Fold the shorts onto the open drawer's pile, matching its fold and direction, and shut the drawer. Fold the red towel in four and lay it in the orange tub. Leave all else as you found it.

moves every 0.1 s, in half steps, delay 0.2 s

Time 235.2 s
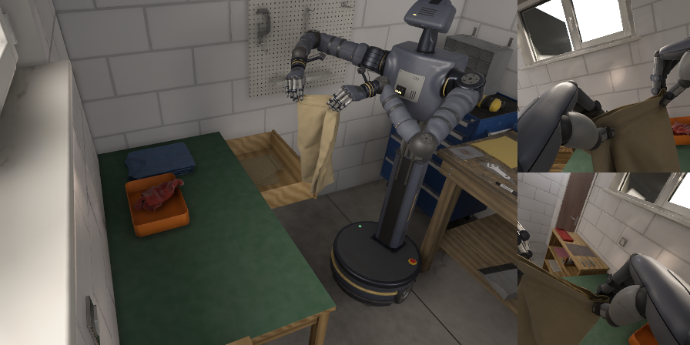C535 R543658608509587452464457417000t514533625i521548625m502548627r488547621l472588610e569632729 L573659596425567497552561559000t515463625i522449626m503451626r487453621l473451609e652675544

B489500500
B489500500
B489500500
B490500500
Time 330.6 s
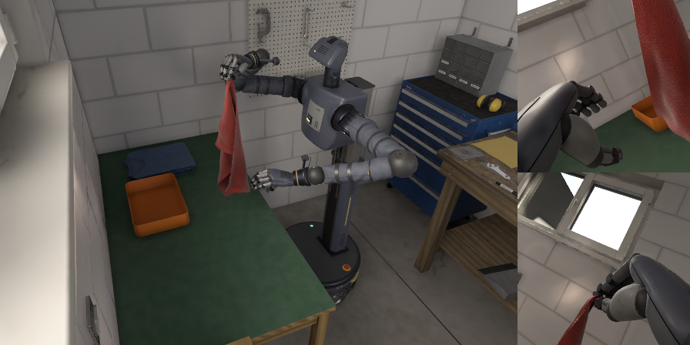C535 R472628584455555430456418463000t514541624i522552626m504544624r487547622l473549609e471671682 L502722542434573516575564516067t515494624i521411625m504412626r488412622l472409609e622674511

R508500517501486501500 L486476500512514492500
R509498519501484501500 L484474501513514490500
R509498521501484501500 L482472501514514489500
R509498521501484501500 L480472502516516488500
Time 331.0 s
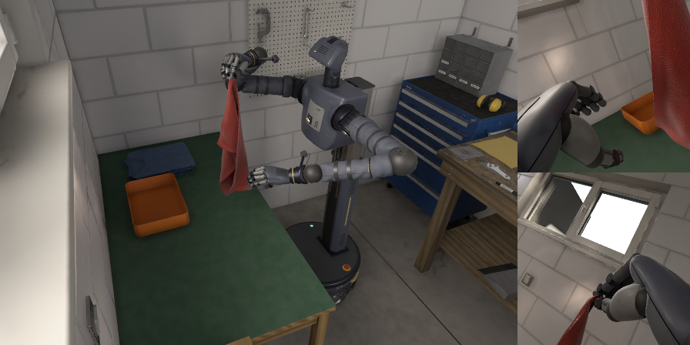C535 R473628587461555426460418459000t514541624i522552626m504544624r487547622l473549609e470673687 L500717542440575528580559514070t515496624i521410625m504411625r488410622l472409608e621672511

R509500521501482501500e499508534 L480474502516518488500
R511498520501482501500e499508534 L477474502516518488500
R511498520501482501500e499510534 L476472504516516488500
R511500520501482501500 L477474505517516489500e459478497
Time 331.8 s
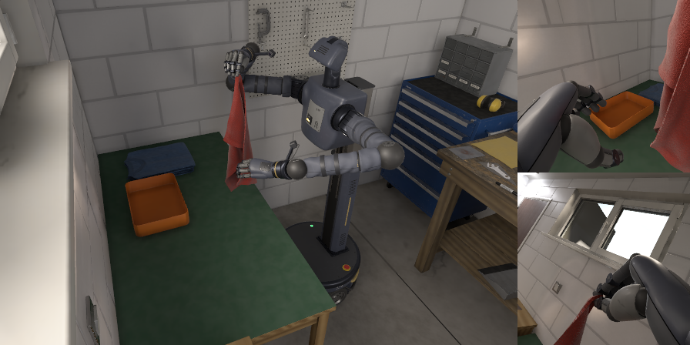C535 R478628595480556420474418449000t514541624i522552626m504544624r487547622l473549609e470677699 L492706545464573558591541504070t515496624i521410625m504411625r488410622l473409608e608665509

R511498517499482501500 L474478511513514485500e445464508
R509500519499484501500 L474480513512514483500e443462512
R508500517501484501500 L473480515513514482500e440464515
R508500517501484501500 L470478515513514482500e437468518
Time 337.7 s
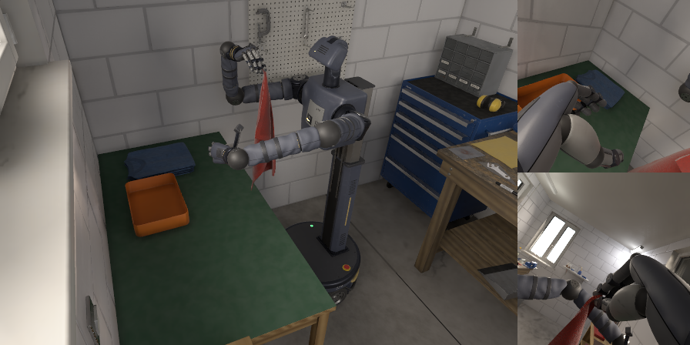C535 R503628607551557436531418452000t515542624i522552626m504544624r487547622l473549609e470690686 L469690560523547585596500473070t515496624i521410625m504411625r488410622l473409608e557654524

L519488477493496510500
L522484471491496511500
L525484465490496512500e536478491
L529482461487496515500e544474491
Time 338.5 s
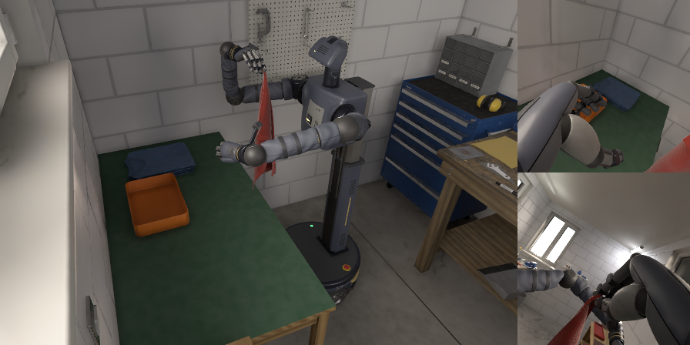C535 R503628607551557436531418452000t515542624i522552626m504544624r487547622l473549609e470690686 L478684547509562578597513479070t515496624i521410625m504411625r488410622l473409608e571647520

L554482455484494524500e577490488
L558484459485494525500e581496490
L561488462485494525500e584502490
L560490468484496526500e585510491
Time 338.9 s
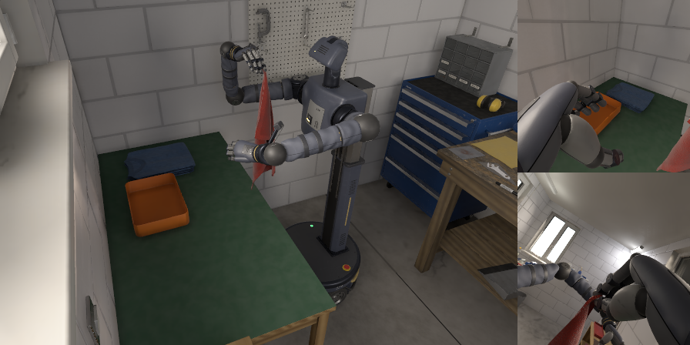C535 R503628607551557436531418452000t515542624i522552626m504544624r487547622l473549609e470690686 L489680537494571571594527481070t515496624i521410625m504411625r488410622l473409608e586643517

L560494476484496529500e587518493
L558498486485498531500e585528494
L555502497488500534500e581540495
L549504509488502534500e575550495
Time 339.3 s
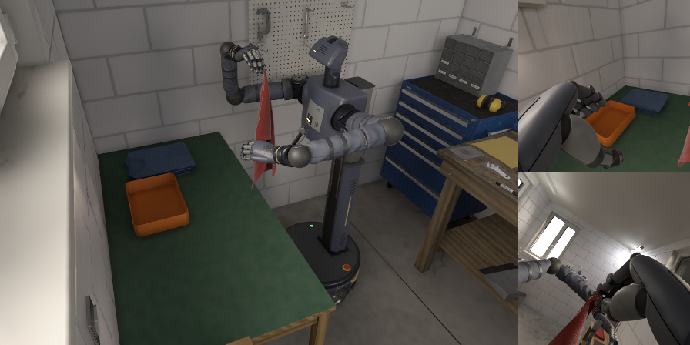C535 R503628607551557436531418452000t515542624i522552626m504544624r487547622l473549609e470690686 L501679530476575561588544480070t515496624i521410625m504411625r488410622l473409608e605645515

L542506521489504535500e568558496
L534506536489506538500e560568496
L527504549489508541500e548578496
L519498561489510544500e534586495
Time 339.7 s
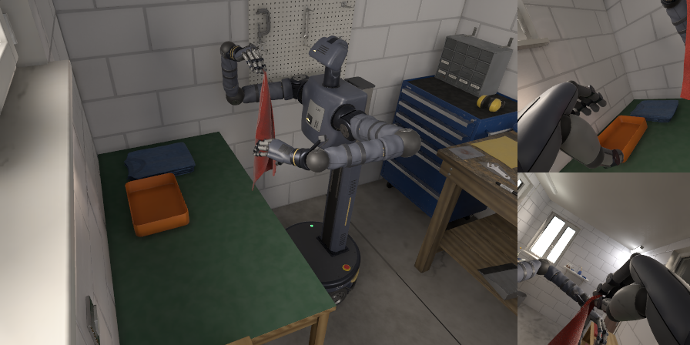C535 R503628607551557436531418452000t515542624i522552626m504544624r487547622l473549609e470690686 L510680533458572556573563474070t515496624i521410625m504411625r488410622l473409608e621656514

L515496571490512542500e524588496
L509492574495512541500
L502488569499512537500e489588494
L495490556505514528500e475582494
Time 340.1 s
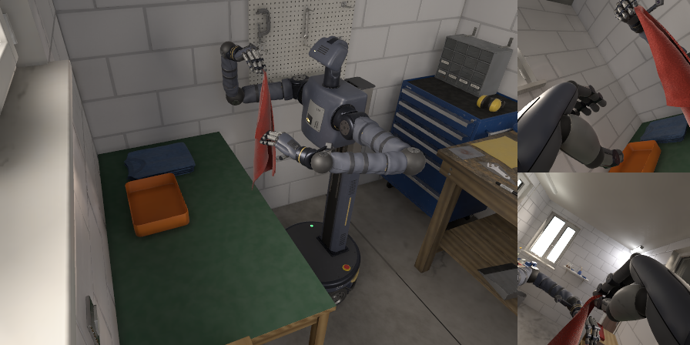C535 R503628607551557436531418452000t515542624i522552626m504544624r487547622l473549609e470690686 L513679546441560554548580464070t515496624i521410625m504411625r488410622l473409608e629674513

L488494539511516520500e461576493
L477504519518516508500e449566493
L467514503523518495500e441554493
L459524495524522485500e431546494
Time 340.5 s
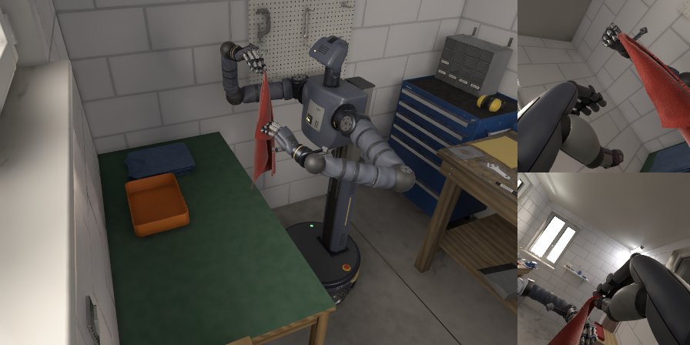C535 R503628607551557436531418452000t515542624i522552626m504544624r487547622l473549609e470690686 L512677557437545563528589465070t515496624i521410625m504411625r488410622l473409608e625691512

L454534492523524478500e427536495
L451540497521526472500e424520495
L449540504517526468500e419508496
L449538513511528468500e418498498
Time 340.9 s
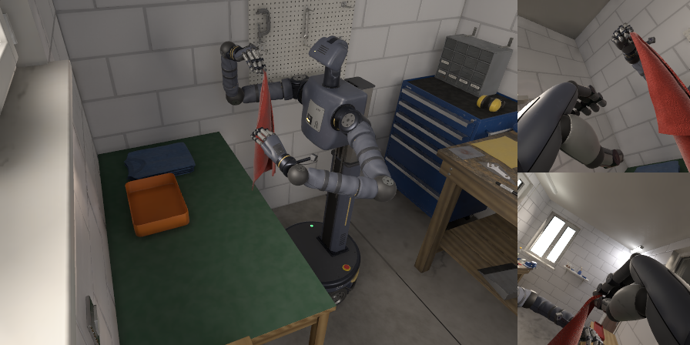C535 R503628607551557436531418452000t515542624i522552626m504544624r487547622l473549609e470690686 L503682557453539579534591476070t515496624i521410625m504411625r488410622l473409608e610701511

L450538517507528466500e415490500
L454534521501526466500e419480502
L458530523497526465500e422472505
L462526524495526463500e422464508
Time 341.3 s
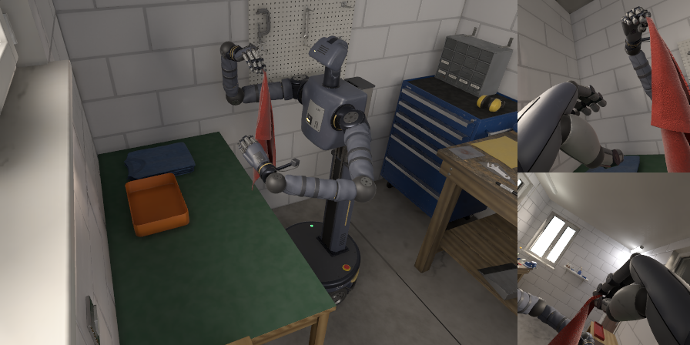C535 R503628607551557436531418452000t515542624i522552626m504544624r487547622l473549609e470690686 L493691560481541589551582474070t515496624i521410625m504411625r488410622l473409608e592701511

L467520526493526463500e423460512
L471514527490526463500e425456516
L477508528490526463500e426454520
L481502526490524463500e431452523
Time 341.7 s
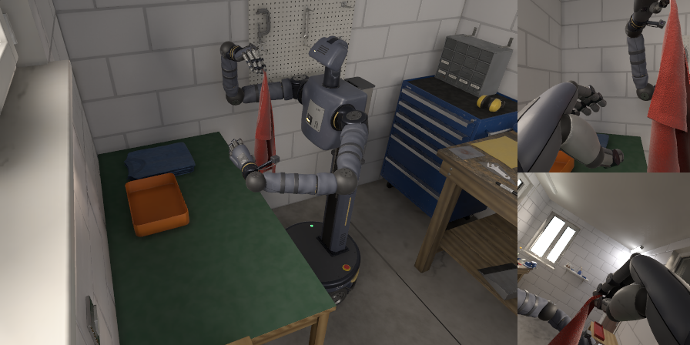C535 R503628607551557436531418452000t515542624i522552626m504544624r487547622l473549609e470690686 L487696565511545589564565459070t515496624i521410625m504411625r488410622l473409608e575695512

L485496525490522466500e441452525
L488492522488520467500e445452527
Re500502500 L490488518487518468500e448452530
L490482515487514471500e451452530
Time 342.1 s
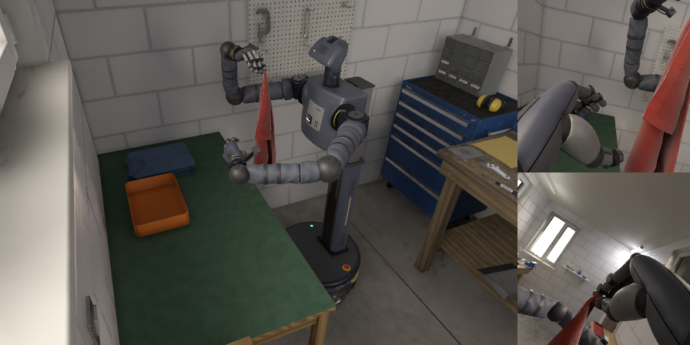C535 R503628607551557436531418452000t515542624i522552626m504544624r487547622l473549609e470690686 L484696570538545581570543443070t515496624i521410625m504411625r488410622l473409608e561685517

L493480513487512474500e461454529
L494480511487512477500e465460530
L495478510486510480500e469462529
L496478507488508481500e474464528
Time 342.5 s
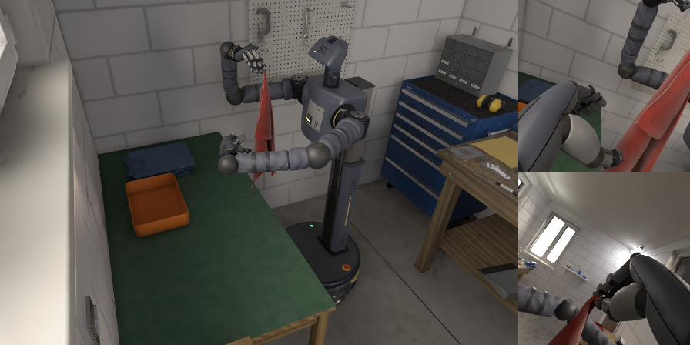C535 R503628607551557436531418452000t515542624i522552626m504544624r487547622l473549609e470690686 L483693573555543572570522433070t515496624i521410625m504411625r488410622l473409608e551675523

L497480506488506484500e478470523
L498482504489504488500e485472519
L500484503492504491500e488478517
L499488501493502493500
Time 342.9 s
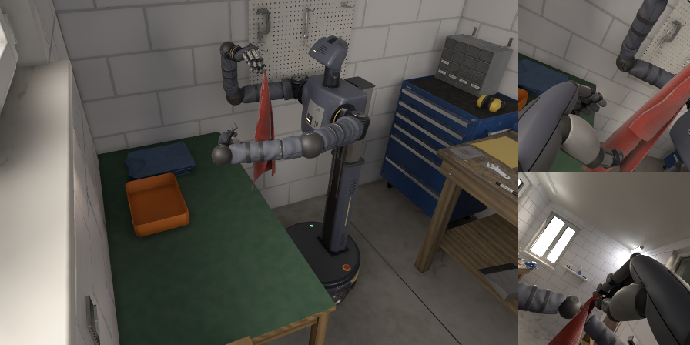C535 R503628607551557436531418452000t515542624i522552626m504544624r487547622l473549609e470690686 L482688574564541565569507428070t515496624i521410625m504411625r488410622l473409608e545667529

L499492501495502494500
L500494500
hold
hold
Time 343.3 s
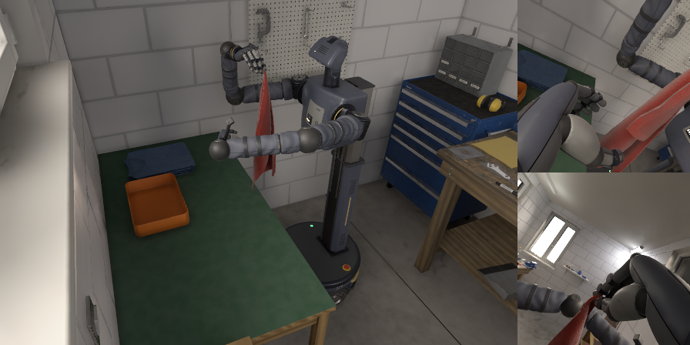C535 R503628607551557436531418452000t515542624i522552626m504544624r487547622l473549609e470690686 L482686574567541562567500426070t515496624i521410625m504411625r488410622l473409608e543664532

hold
L502504514500504500500t500491500i500508500m500508500r500508500l500508501
L506510527501508499500t500488500i500511500m500512500r500512500l500512501
L510512534501510499500t500488500i500511500m500512500r500512500l500512500
L512512533500510500500t500489500i500512500m500512500r500512500l500510499
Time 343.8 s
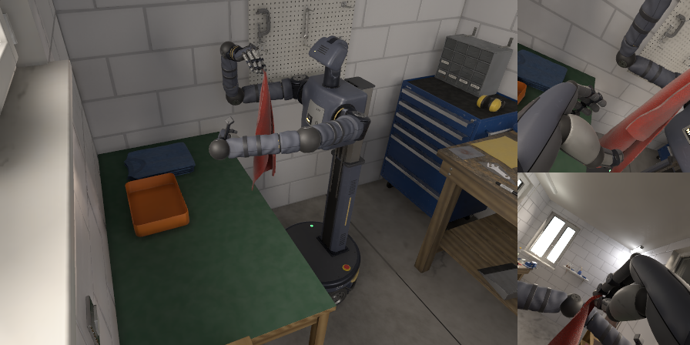C535 R503628607551557436531418452000t515542624i522552626m504544624r487547622l473549609e470690686 L482686575568541561567500426067t515494624i521412626m504412626r488412622l473411609e542664532

L513512529500508500500t500490500i500510500m500506500r500505500l500503500
L516512526501508499500t500496500i500505500m500506500r500505500l500505500
L518512525501510499500t500497500i500504500r500504500
L519512523500510500500
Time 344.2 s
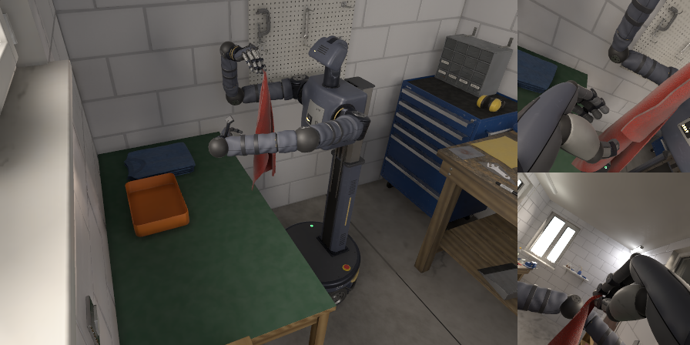C535 R503628607551557436531418452000t515542624i522552626m504544624r487547622l473549609e470690686 L485689582572540556561500421037t515480625i521427626m504427626r488427622l473425609e541664533

L522512523500510497500t501492498i500506499m500503499
L525512523500508497500t500497499i500502499m500501499
L525514521501508499500t500499500i500499500
L525512518501508499500t499503501
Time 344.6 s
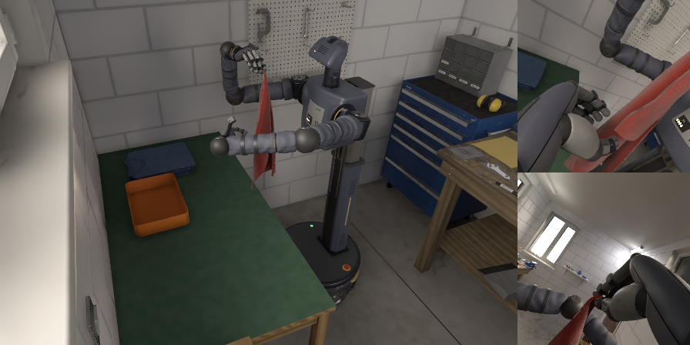C535 R503628607551557436531418452000t515542624i522552626m504544624r487547622l473549609e470690686 L489691587577539551555500417030t515476624i521432625m504431625r488430622l473428609e541665533

L524510516501506499500t500502501m500499501e507494496
L521508513
L520506509
L518504508
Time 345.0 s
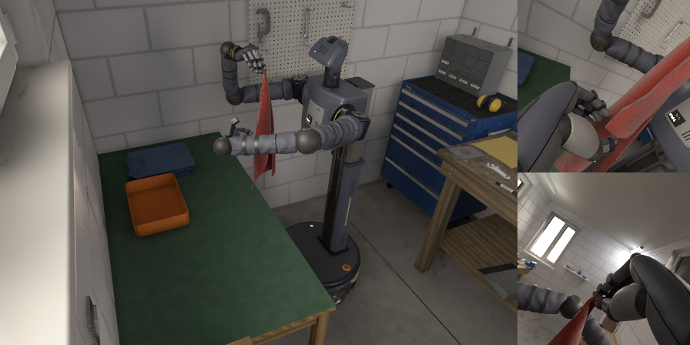C535 R503628607551557436531418452000t515542624i522552626m504544624r487547622l473549609e470690686 L494694590580537547551500414029t515476624i521431625m504431625r488430622l473428609e543665532

L515504505
L514502503
hold
hold
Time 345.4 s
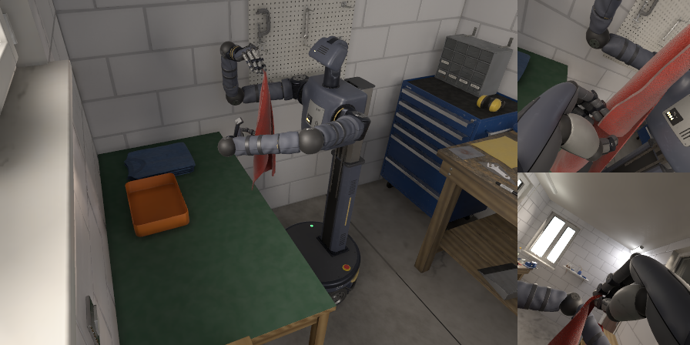C535 R503628607551557436531418452000t515542624i522552626m504544624r487547622l473549609e470690686 L498695592580537547551500414030t515476625i521431625m504430626r488430622l473428609e545664530

hold
hold
hold
hold
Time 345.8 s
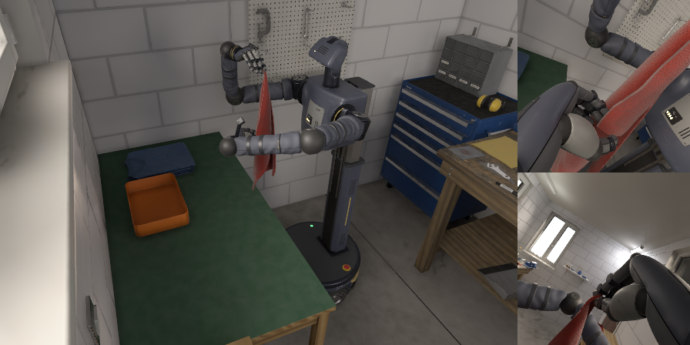C535 R503628607551557436531418452000t515542624i522552626m504544624r487547622l473549609e470690686 L499695592580537547551500414030t515476625i521431625m504430626r488430622l473428609e546663529

hold
hold
hold
hold
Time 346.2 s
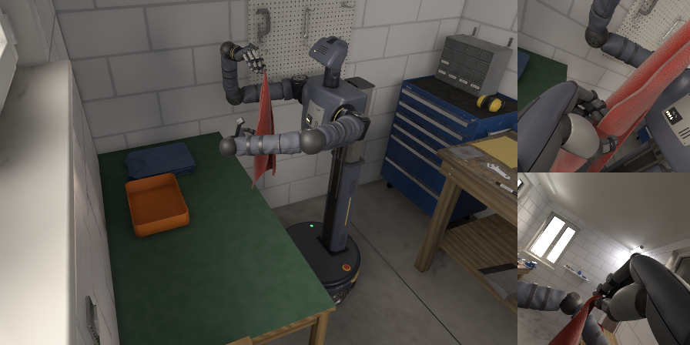C535 R503628607551557436531418452000t515542624i522552626m504544624r487547622l473549609e470690686 L499695592580537547551500414030t515476625i521431625m504430626r488430622l473428609e546663529

hold
hold
hold
hold
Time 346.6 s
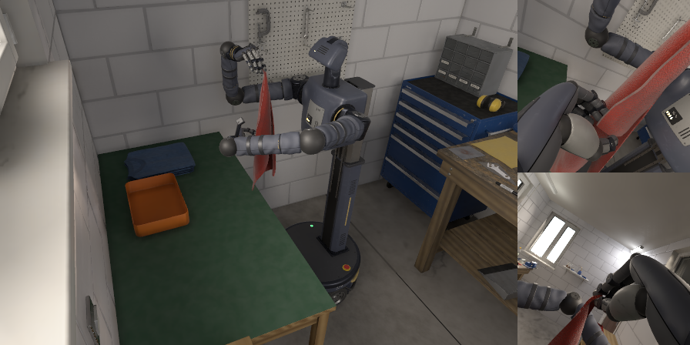C535 R503628607551557436531418452000t515542624i522552626m504544624r487547622l473549609e470690686 L499695592580537547551500414030t515476625i521431625m504430626r488430622l473428609e546663529

hold
hold
hold
hold
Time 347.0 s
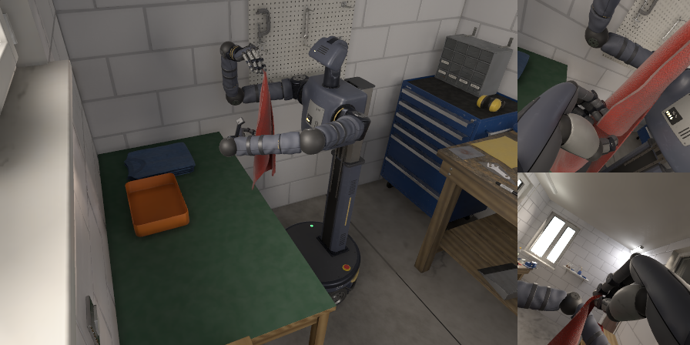C535 R503628607551557436531418452000t515542624i522552626m504544624r487547622l473549609e470690686 L499695592580537547551500414030t515476625i521431625m504430626r488430622l473428609e546663529

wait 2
L501500501t500494500i500505500m500506500r500505500l500505500
L503500503
L504500504i500505500m500506500r500505500l500505500
L504500504t500495500i500505500m500506500r500505500l500505500
Lt500496500i500505500m500506500r500505500l500505500
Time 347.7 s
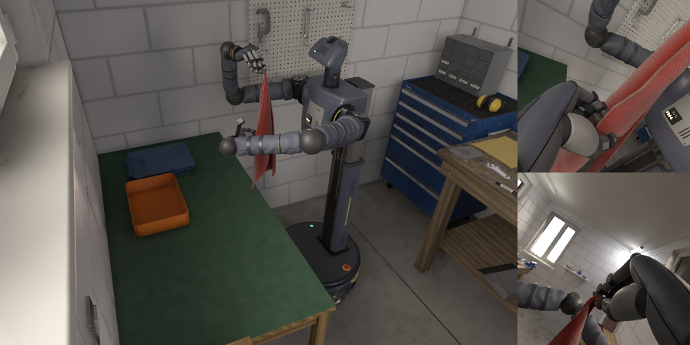C535 R503628607551557436531418452000t515542624i522552626m504544624r487547622l473549609e470690686 L499695593580537547551500414020t515471625i521435625m504435626r488435622l473432609e546663529

Lt500495500i500505500m500506500r500505500l500505500
Lt500495500i500506500m500506500r500505500l500505500
L500500503t500495500i500506500m500506500r500505500l500505500
Lt500495500i500506500m500506500r500505500l500505500
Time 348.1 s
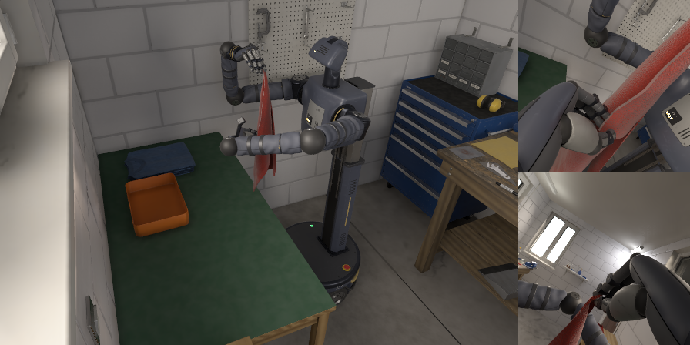C535 R503628607551557436531418452000t515542624i522552626m504544624r487547622l473549609e470690686 L500695593580537547551500414009t515466625i521441626m504442626r488440622l472438609e546663529

L500500503t500495500i500506500m500506500r500505500l500505500
Lt500494499i500506499m500506499r500505500l500505500
Lt500492499i500508498m500506499r500505500l500505500
Lt500493499i500505499m500502499r500506500l500506500
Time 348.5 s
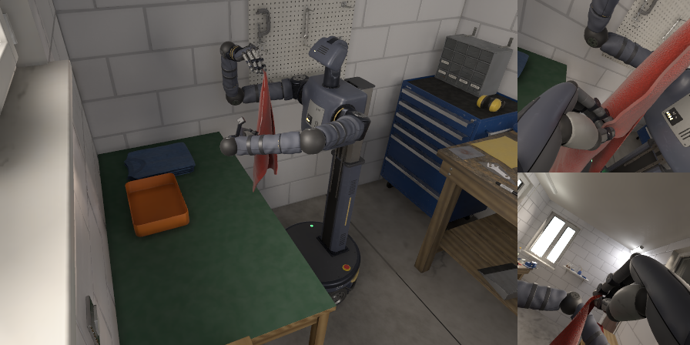C535 R503628607551557436531418452000t515542624i522552626m504544624r487547622l473549609e470690686 L499695594580537547551500414000t515463625i521446627m504449626r488446622l472444609e546663529

Lt501483494i499510496m500505497
Lt503470487i498517493m501509495
Lt504462481i497521491m501512494
hold
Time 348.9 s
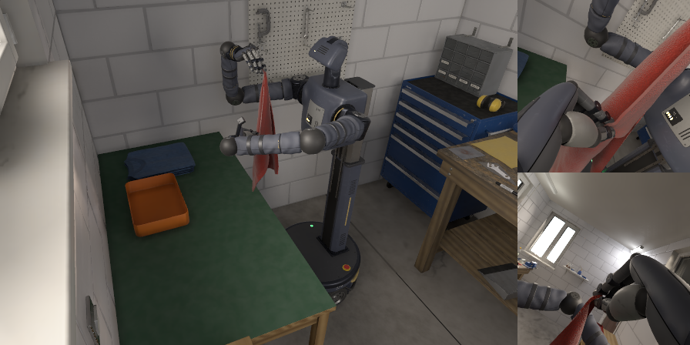C535 R503628607551557436531418452000t515542624i522552626m504544624r487547622l473549609e470690686 L499695594580537547551500414000t515463626i521449626m504450626r488453622l472450609e546663529

hold
Li496520491
hold
Lt504463482
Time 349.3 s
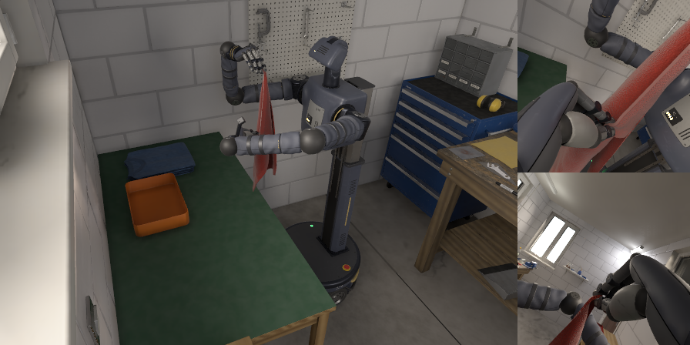C535 R503628607551557436531418452000t515542624i522552626m504544624r487547622l473549609e470690686 L499695594580537547551500414000t516461625i523449626m503455624r488453622l472451609e546663529

hold
hold
Lt504463482
hold
hold
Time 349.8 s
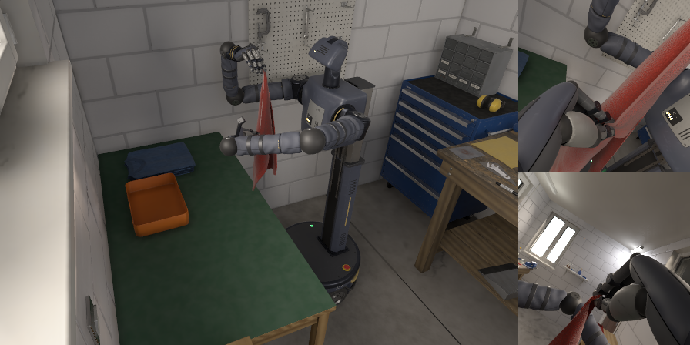C535 R503628607551557436531418452000t515542624i522552626m504544624r487547622l473549609e470690686 L499695594580537547551500414000t515461625i522449626m503454625r488453622l472451609e546663529

hold
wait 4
R503500500 L496498498499500501500
R504500502500502500500 L490494495498498504500
R507502502500506500500 L480490494498496504500
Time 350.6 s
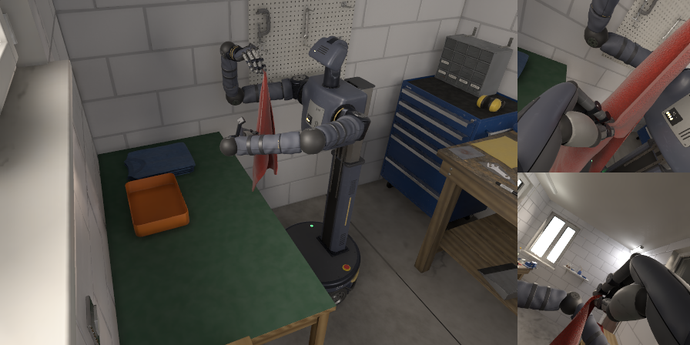C535 R503628607551557436531418452000t515542624i522552626m504544624r487547622l473549609e470690686 L499695594580537547551500414000t515461625i522449626m503454625r488453622l472451609e546663529

R511504503501508501500 L472486491497496506500
R513506505501508501500 L466482488497494508500
R514508503500510503500 L461478485497494511500
R516510502500512503500e499496528 L458474485497492511500
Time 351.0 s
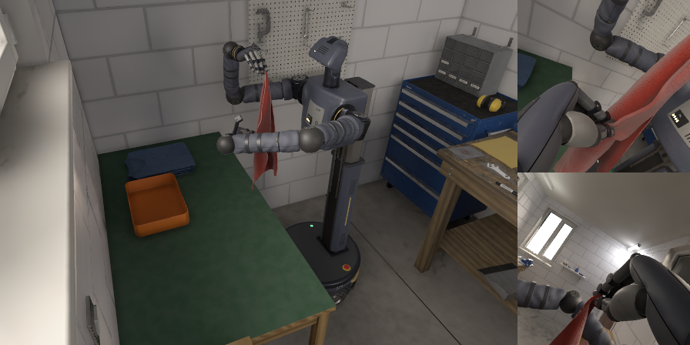C535 R505629607548558434529419450000t515542624i522552626m504544624r487547622l473549609e470690688 L494693592577541548553500415000t515461625i522449626m503454625r488453622l472451609e545663531

R517510503503512503500 L457472483495492513500
R517512503503512503500 L457472483494492511500
R517514503501512501500 L458472485494492511500
R516514502501512501500 L459472486495492513500
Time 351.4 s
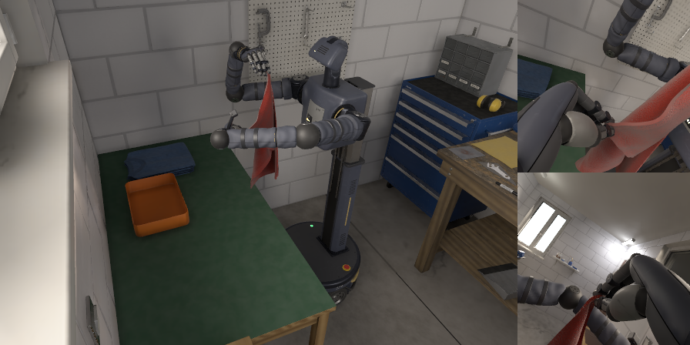C535 R508631608541560431527420447000t515542624i522552626m504544624r487547622l473549609e470689693 L485688588570549551557503418000t515461625i522448626m503454625r488453622l472451609e542661534

R514514500500512503500 L462472486495492513500
R513514499501512504500 L465472486495492513500
R513516499503512503500 L466470488495492513500
R513518499501510501500 L469468488494490514500
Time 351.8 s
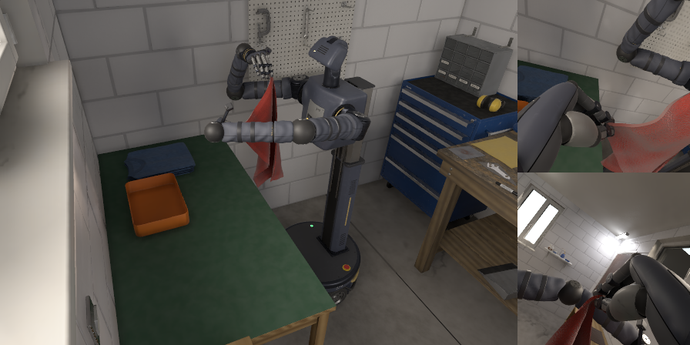C535 R511634608534560428523420444000t515542624i522552626m504544624r487547622l473549609e470689698 L476682585563557553562505422000t515460625i522448626m503454625r488453622l472451609e538659539

R511518500501508501500 L471468489491490514500
R511520498501508501500 L471468489491490514500
R511522498501508501500 L472468491491490514500
R511524498501508501500 L475466491490488515500
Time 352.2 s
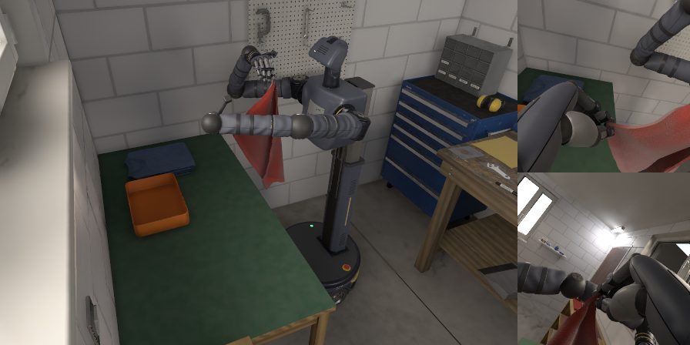C535 R513638607528562427520422441000t514542624i522552626m504544624r487547622l473549609e471688703 L469676583553565554567508426000t515460625i522448626m503455624r488453622l472451609e536656543

R511526498501508501500 L476466489491488517500
R510526496501508501500 L478466491491488517500
R510528496501508501500 L478464494490490515500
R509530497501508501500 L478464494490490515500
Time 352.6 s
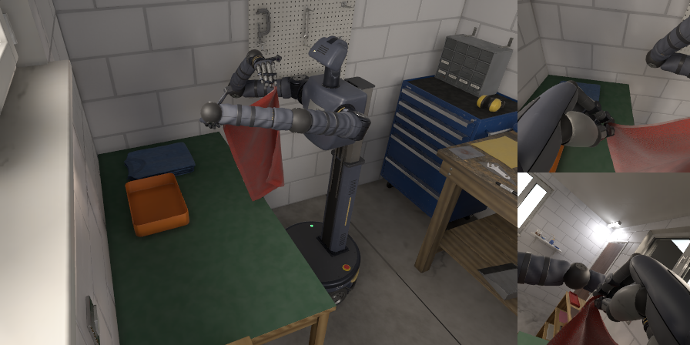C535 R515644607522563426517422440000t514542624i522552626m504544624r487547622l473549609e471689706 L463669580540574553571511431000t515460625i522448626m503455624r488453622l472451609e535652546

R509530497500506500500e505502514 L480466494490490515500
R507528496500506500500 L483466494491488514500
R509528495501506501500 L485468495491490514500
R507524496501506501500 L487472495493492513500
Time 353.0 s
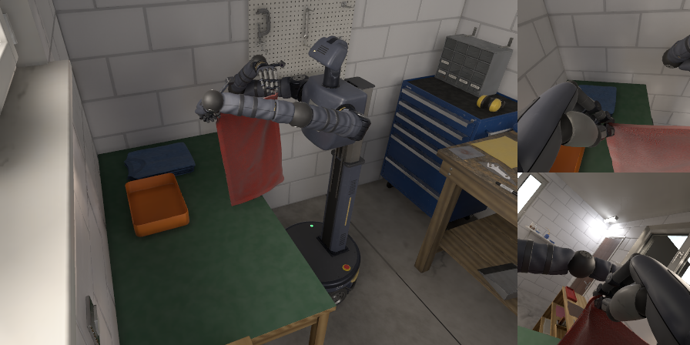C535 R516650606518563425514423438000t514542624i522552626m504544624r487547622l473549609e472690709 L458662579528582550575514436000t515460625i522448626m503455624r488453622l472451609e536648549

R506522497501506501500t505531484 L492476497495494510500
R504516499 L494482497496494507500
R504510499 L496490498
L499494499500498503500
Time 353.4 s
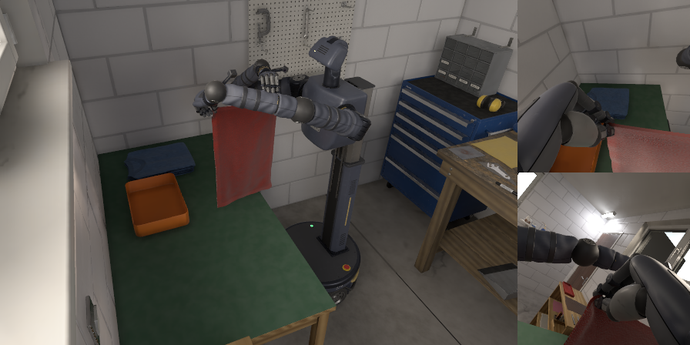C535 R517655605514564424512423437000t514542624i522552626m504544624r487547622l473549609e472692710 L455657578518586547577517439000t515460625i522448626m503455624r488453622l472451609e537644549

hold
hold
hold
hold
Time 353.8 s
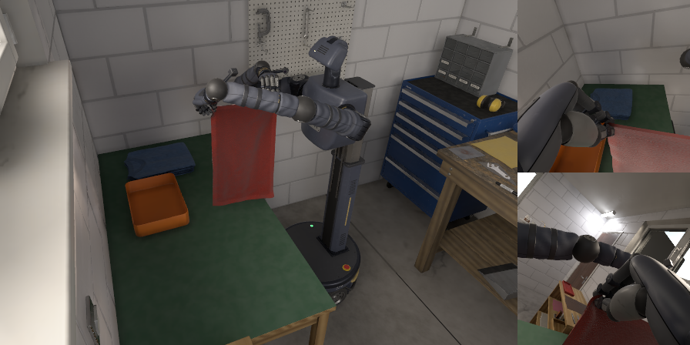C535 R517656605514564424512423437000t514542624i522552626m504545624r487547622l473549609e473692710 L455656578516587547578518440000t516460625i522448626m503455624r488453622l472451609e538643549

R501498501500500500500
hold
hold
hold
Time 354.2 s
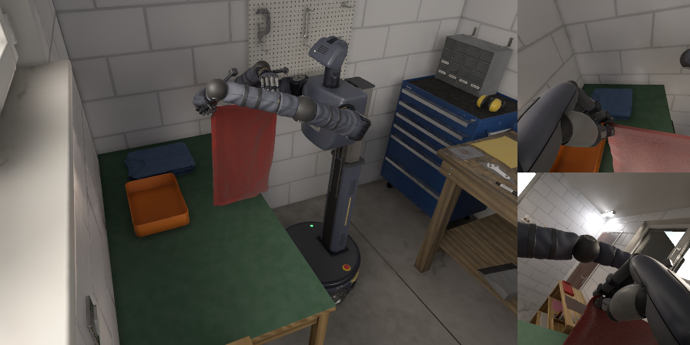C535 R517656605514564424512423437000t514542624i522552626m504544624r487547622l473549609e473692710 L455656578516587547578518440000t516460625i522448626m503455624r488453622l472451609e538643549

hold
hold
hold
hold
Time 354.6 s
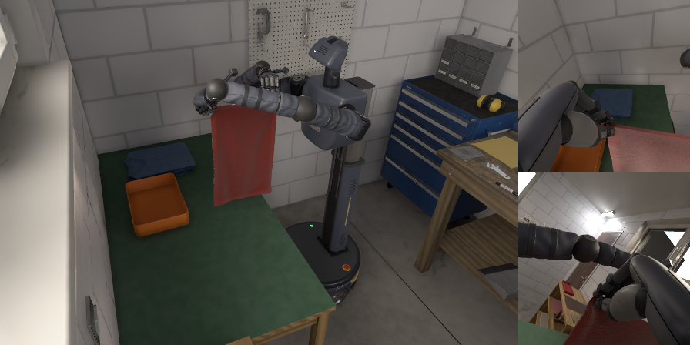C535 R517656605514564424512423437000t514542624i522552626m504544624r487547622l473549609e473692710 L455656578516587547578518440000t516460625i522448626m503455624r488453622l472451609e538643549

hold
hold
hold
hold
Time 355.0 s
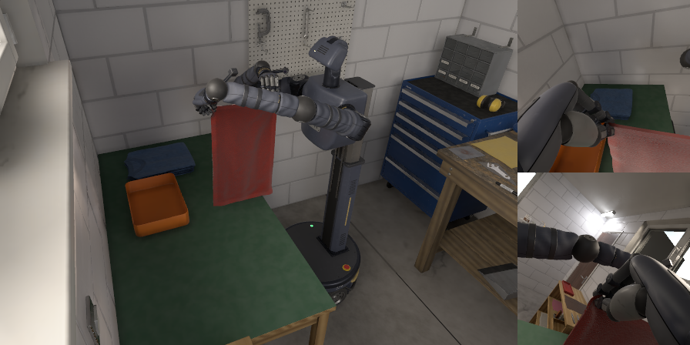C535 R517656605514564424512423437000t514542624i522552626m504544624r487547622l473549609e473692710 L455656578516587547578518440000t516460625i522448626m503455624r488453622l472451609e538643549

hold
hold
hold
hold
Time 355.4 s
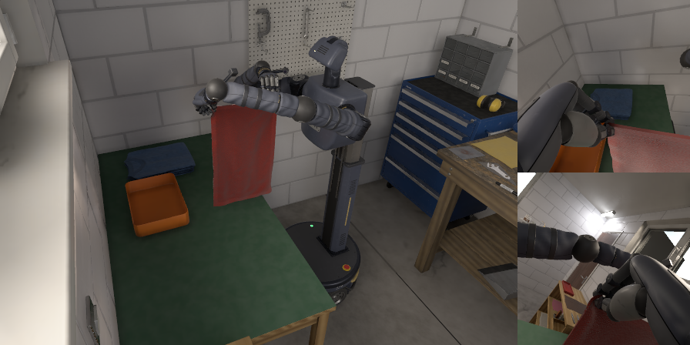C535 R517656605514564424512423437000t514542624i522552626m504544624r487547622l473549609e473692710 L455656578516587547578518440000t516460625i522448626m503455624r488453622l472451609e538643549

hold
hold
hold
hold
